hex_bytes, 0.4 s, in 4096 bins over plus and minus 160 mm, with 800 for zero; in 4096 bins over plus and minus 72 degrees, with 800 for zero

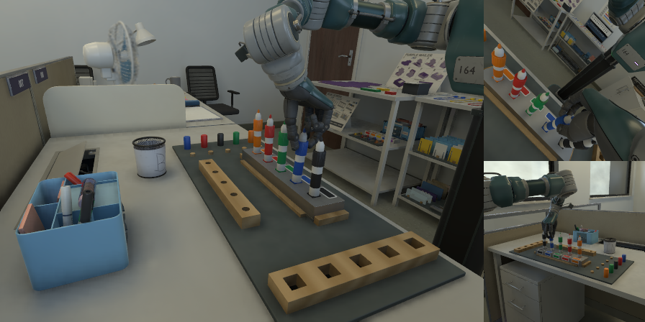R 123 174 560, 0 100 0, 82 0 57, 14, tips 12 34 125, 22 61 124, 3 65 124, -10 40 66, -21 39 59. Base. Camera 304, 1 36 93, 100 -3 0

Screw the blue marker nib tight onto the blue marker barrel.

80A81980380480AD0BFF9800800800800800800800800800800800800800800800800800800
